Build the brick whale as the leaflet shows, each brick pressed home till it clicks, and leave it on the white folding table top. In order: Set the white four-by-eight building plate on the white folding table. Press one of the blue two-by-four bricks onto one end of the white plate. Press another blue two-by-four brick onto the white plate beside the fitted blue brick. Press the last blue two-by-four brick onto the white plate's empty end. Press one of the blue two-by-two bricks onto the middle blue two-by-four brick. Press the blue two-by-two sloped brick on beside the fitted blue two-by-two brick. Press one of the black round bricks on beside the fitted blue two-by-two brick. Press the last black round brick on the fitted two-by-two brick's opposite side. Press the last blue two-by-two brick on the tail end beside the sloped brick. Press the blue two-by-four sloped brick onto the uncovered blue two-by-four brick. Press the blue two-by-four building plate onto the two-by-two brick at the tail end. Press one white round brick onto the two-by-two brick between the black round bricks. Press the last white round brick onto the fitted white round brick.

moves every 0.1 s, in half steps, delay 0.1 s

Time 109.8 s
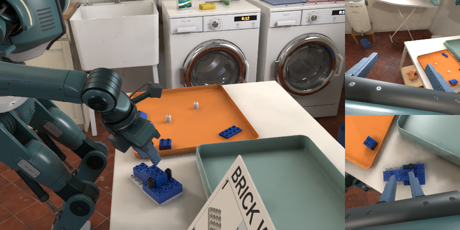C527 R484607411530589534575500434033e394549402 L479534609583550475468504405110e380532670

R512508570495462503500
R512506570497464502500
R512506570497464502500e539520514
R512506570494464502500
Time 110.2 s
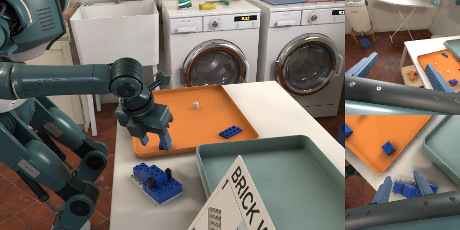C527 R486608426518591538590500457050e402555404 L479534609583550475468504405110e380532670

R512506570494462502500
R510510571496464501500
R511518565496466501500
R507536549496474501500
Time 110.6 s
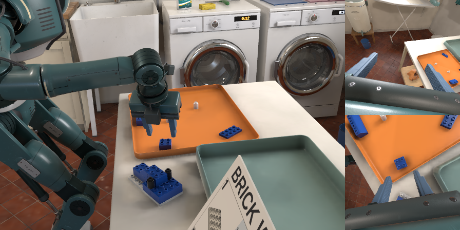C527 R489610441506593537599500484050e411560408 L479534609583550475468504405110e380532670

R504548531498484501500
R502536513
R499512503500498500500
R500500500
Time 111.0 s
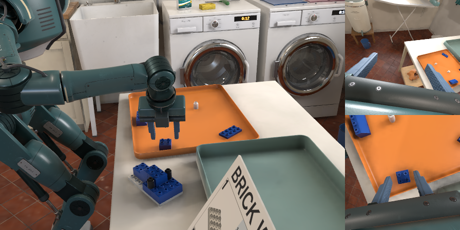C527 R490618449501593536600500497050e417564412 L479534609583550475468504405110e380532670

R500500500
R500502500
R498514501
R498526501500502500500
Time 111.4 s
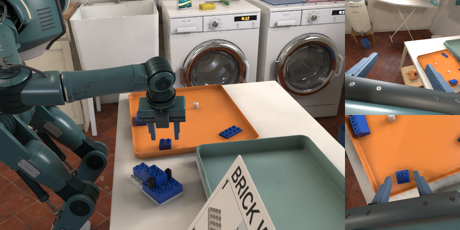C527 R490618449501593536600500498050e417564412 L479534609583550474468504405110e380532670

R499530503
R501526502
R500514500
hold
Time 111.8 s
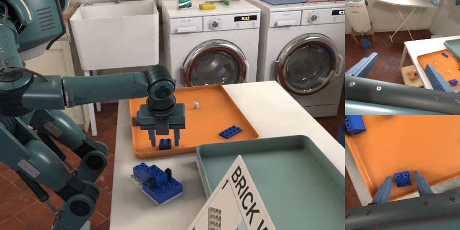C527 R490623449501593536600500497050e416566413 L479534609583550474468504405110e380532670

hold
R500500500500500500460
R500500500500500500460
R500500500500500500460
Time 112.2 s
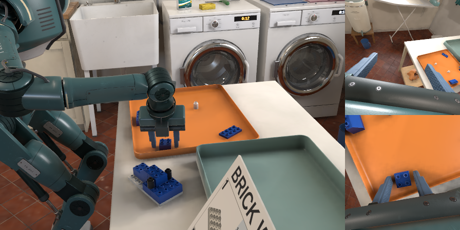C527 R490624449501593536600500497044e416566413 L479534609583550474468504405110e380532670

R500500500500500500460
hold
hold
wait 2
R502470499
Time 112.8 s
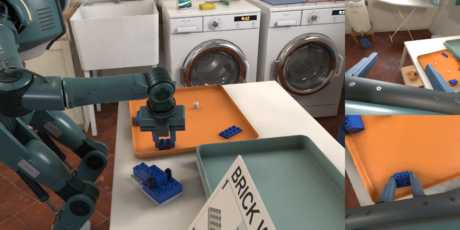C527 R490624449501593536600500497031e416566413 L479534609583550474468504405110e380532670

R501438497500504500500
R498426494499514498500
R496430491500524500500
R494450487500530500500
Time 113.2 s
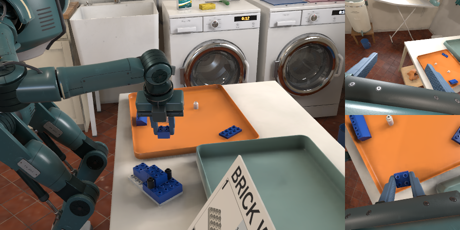C527 R489612448504594535599500490031e415563411 L479534609583550474468504405110e380532670

R493470486500532500500
R494484485500534500500
R494490485502536499500
R494494485500536500500
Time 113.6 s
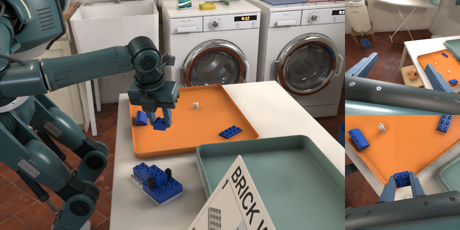C527 R488605445512594533594500466031e410558408 L479534609583550474468504405110e380532670

R494496485500536500500
R494498485500536500500
R494500485500536500500
R493500483500536500500
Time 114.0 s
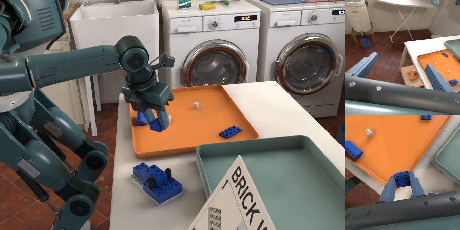C527 R487605442521594529581500441031e404555405 L479534609583550474468504405110e380532670

R493500483500536500500
R493500486500536500500
R494500485500536500500
R494500485500536500500
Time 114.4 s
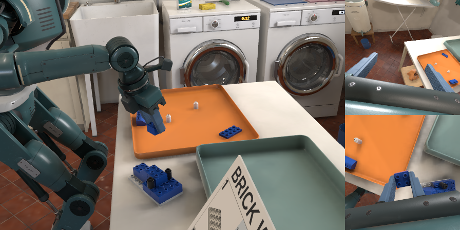C527 R485605438527594522562500422031e399552403 L479534609583550474468504405110e380532670

R493500483500536500500
R493500483500536500500
R494500485500536500500
R494500485500538500500
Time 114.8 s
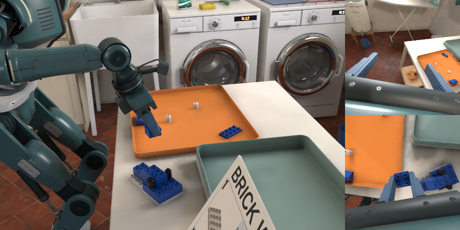C527 R484605435532594514539501408031e396550402 L479534609583550474468504405110e380532670

R493500486500538500500
R493500483500536500500
R494498485500536500500
R494498485500536500500
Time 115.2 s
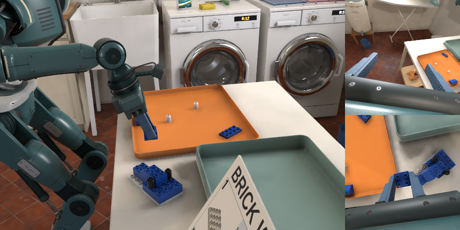C527 R482605431534594505512501401031e394548402 L479534609583550474468504405110e380532670

R494498485500536500500
R493500483500536500500
R493500483500536500500
R494500485500538500500
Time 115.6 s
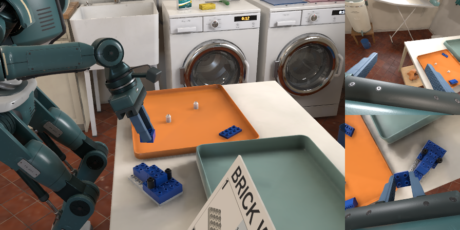C527 R481605428534594496485501401031e393547402 L479534609583550474468504405110e380532670

R493500486500538500500
R493500486500536500500
R494500485500536500500
R494500485500536500500
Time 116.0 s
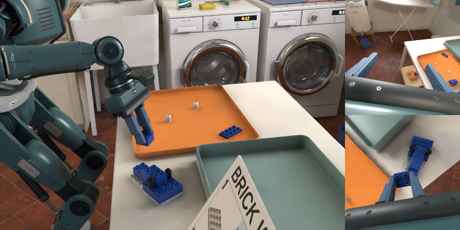C527 R480605424532594487458501409031e394548402 L479534609583550474468504405110e380532670

R494500485500536500500
R493500483500536500500
R493500486500536500500
R493504486500534500500
